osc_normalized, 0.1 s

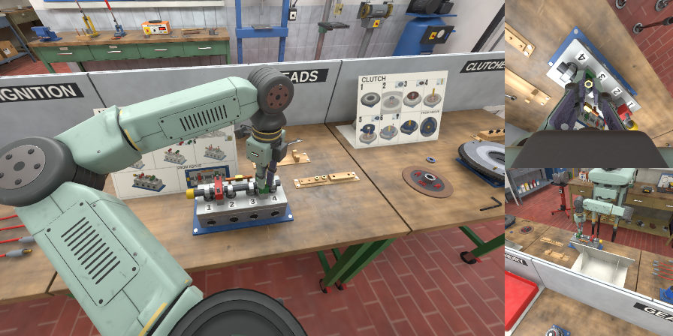R 579 -105 158, 0 0 -100, -69 72 0, 11. Base. Head -10 44. Camera 237 -14 545, 71 -12 -69, -17 -98 0

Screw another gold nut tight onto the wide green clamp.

[0.000, 0.000, 0.000, 0.002, -0.001, -0.358, 1.00, 0.000, 0.000, 0.000, 0.000, 0.000]
